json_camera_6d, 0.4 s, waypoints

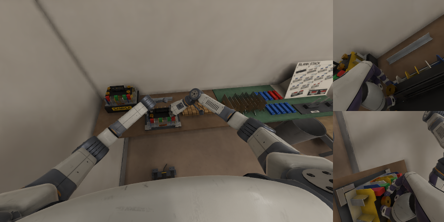R 47 19 787, -27 27 93, -82 45 -37, 8, tips 15 30 124, 19 63 125, 6 43 70, -10 40 63, -21 39 57. L -113 -13 811, -1 58 81, 25 79 -56, 9, tips 14 -30 124, 15 -64 125, 7 -44 71, -10 -40 63, -21 -39 57. Base. Head -7 53. Camera 745, 0 -60 -80
{"right": {"position": [0.047, 0.019, 0.787], "rotation": [0.512, 0.854, -0.095, -0.816, 0.448, -0.366], "gripper": 0.008, "thumb": [0.015, 0.030, 0.124], "index": [0.019, 0.063, 0.125], "middle": [0.006, 0.043, 0.070], "ring": [-0.010, 0.040, 0.063], "little": [-0.021, 0.039, 0.057]}, "left": {"position": [-0.113, -0.013, 0.811], "rotation": [0.969, -0.196, 0.149, 0.246, 0.790, -0.562], "gripper": 0.009, "thumb": [0.014, -0.030, 0.124], "index": [0.015, -0.064, 0.125], "middle": [0.007, -0.044, 0.071], "ring": [-0.010, -0.040, 0.063], "little": [-0.021, -0.039, 0.057]}, "base": [0.000, 0.000, 0.000], "head": [-0.119, 0.930]}

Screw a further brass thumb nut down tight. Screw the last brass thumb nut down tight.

{"right": {"position": [0.046, 0.018, 0.787], "rotation": [0.342, 0.928, -0.151, -0.921, 0.298, -0.251], "gripper": 0.000, "thumb": [0.020, 0.058, 0.113], "index": [0.020, 0.037, 0.113], "middle": [0.006, 0.044, 0.066], "ring": [-0.010, 0.040, 0.059], "little": [-0.021, 0.040, 0.054]}, "left": {"position": [-0.112, -0.013, 0.810], "rotation": [0.999, -0.026, 0.024, 0.035, 0.814, -0.580], "gripper": 0.000, "thumb": [0.018, -0.058, 0.113], "index": [0.021, -0.034, 0.112], "middle": [0.007, -0.044, 0.067], "ring": [-0.010, -0.040, 0.059], "little": [-0.020, -0.040, 0.054]}, "base": [0.000, 0.000, 0.000], "head": [-0.119, 0.930]}
